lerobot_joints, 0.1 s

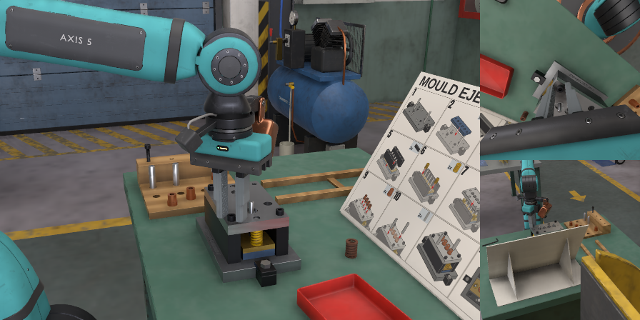R joints 13 -30 130 0 79 -61, 348 -67 101, 1 0 -100, -74 67 0, 21. Camera 171 -744 431, 26 91 -34, 96 -27 -1
{"j1.pos": 13.3, "j2.pos": -29.6, "j3.pos": 130.1, "j4.pos": 0.1, "j5.pos": 79.1, "j6.pos": -61.2, "grip.pos": 19}

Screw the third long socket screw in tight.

{"j1.pos": 13.4, "j2.pos": -29.5, "j3.pos": 130.1, "j4.pos": 0.3, "j5.pos": 79.2, "j6.pos": -95.3, "grip.pos": 19}
